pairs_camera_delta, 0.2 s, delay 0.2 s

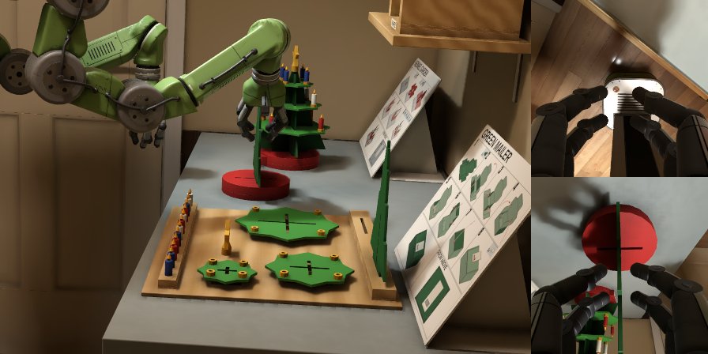R -12 -104 1989, -8 72 69, -100 -3 -8, 25, tips 18 -21 146, 18 20 146, -18 20 146, -18 -20 147. L -289 -89 2138, -6 96 26, 53 25 -81, 26, tips 18 21 146, 18 -21 147, -18 -21 147, -18 21 147. Base. Camera 578, 6 -96 -26

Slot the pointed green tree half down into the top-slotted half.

R: position x=+23 y=-10 z=-50 rotation rx=-5.6 ry=+1.3 rz=-2.4 grip=+3 thumb thumb_x=+0 thumb_y=+0 thumb_z=+0 index index_x=+0 index_y=+2 index_z=+0 middle middle_x=+0 middle_y=+2 middle_z=+0 ring ring_x=+0 ring_y=-2 ring_z=+0 | L: position x=+0 y=+0 z=+0 grip=+1 thumb thumb_x=+0 thumb_y=-1 thumb_z=+0 index index_x=+0 index_y=+0 index_z=+0 middle middle_x=+0 middle_y=+0 middle_z=+0 ring ring_x=+0 ring_y=+0 ring_z=+0 | base forward=+0 left=+0 turn_left=+0.0
